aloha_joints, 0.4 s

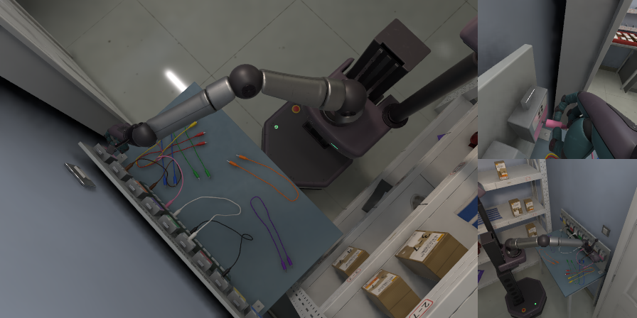R joints 44 70 37 43 111 -44 -79, 728 -437 201, 49 8 -87, -2 -99 -10, 1, tips 16 35 106, 23 57 109, 7 46 62, -10 43 56, -22 41 51. Torso joints 746. Base. Camera 570 37 1497, -10 -11 -99, -74 68 0
[0.773, 1.223, 0.645, 0.757, 1.937, -0.774, -1.379, 0.01, 0.016, 0.035, 0.106, 0.023, 0.057, 0.109, 0.007, 0.046, 0.062, -0.010, 0.043, 0.056, -0.022, 0.041, 0.051, 0.746, 0.000, 0.000, 0.000]

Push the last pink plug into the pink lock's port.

[0.769, 1.224, 0.647, 0.755, 1.938, -0.774, -1.381, 0.00, 0.020, 0.048, 0.100, 0.021, 0.044, 0.100, 0.007, 0.046, 0.062, -0.010, 0.043, 0.055, -0.021, 0.041, 0.052, 0.746, 0.000, 0.000, 0.000]
